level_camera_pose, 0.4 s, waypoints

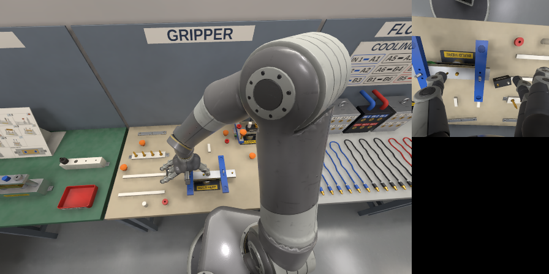R -79 725 318, -1 100 1, -100 -1 -7, 150, tips 0 -88 177, 30 119 162, 0 85 179, -30 125 156. Base. Camera 1726, 0 80 59, 100 0 0
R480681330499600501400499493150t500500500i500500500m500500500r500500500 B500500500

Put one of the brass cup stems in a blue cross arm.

R471676338499600501401499517119t500514499i500505495m500481499r500499500
